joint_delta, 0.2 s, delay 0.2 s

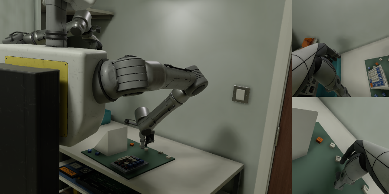R joints 80 39 -119 98 27 -50 119, 670 -114 47, -1 -1 -100, 100 -2 -1, 14, tips 16 30 122, 18 72 123, 7 48 79, -10 43 72. L joints 80 60 -45 128 72 -102 79, 591 160 493, 0 0 -100, -100 0 0, 104, tips 9 10 133, 25 -112 135, 6 -113 135, -11 -113 131. Torso joints 824. Base. Camera -667 -537 621, 93 30 -20, 32 -94 7

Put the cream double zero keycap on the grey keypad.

R479468486357475672406499t500500500i500499500m500499501r500500499 L496500498504496502502500 T505
